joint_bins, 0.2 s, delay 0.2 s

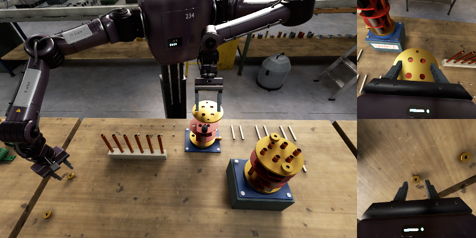R joints 84 76 -113 62 -64 12 -144, 402 -625 61, 0 1 -100, 67 -74 0, 46. L joints 105 24 -109 138 -74 -45 3, 404 19 234, 66 -24 -71, -35 -94 -1, 76. Torso joints 841. Base. Camera 855 -224 736, -65 16 -75, 29 96 -4

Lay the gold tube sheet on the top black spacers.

127 127 128 127 129 129 128 106 125 126 127 126 127 125 130 154 129 128 128 128
